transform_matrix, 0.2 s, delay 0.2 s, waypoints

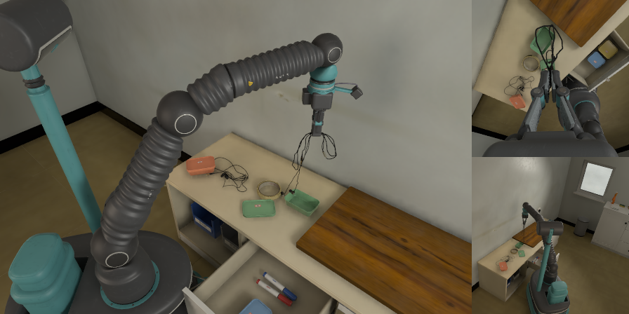R 636 205 744, 0 0 -100, -9 -100 0, 2. Camera 399 -596 1282, 0 79 -61, 100 -4 -4
matrix: 0.996 -0.088 0.001 0.636 -0.088 -0.996 -0.003 0.205 0.002 0.003 -1.000 0.744; gripper: 0.002

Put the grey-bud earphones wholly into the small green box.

matrix: 0.996 -0.088 0.000 0.649 -0.088 -0.996 -0.001 0.239 0.000 0.001 -1.000 0.754; gripper: 0.000
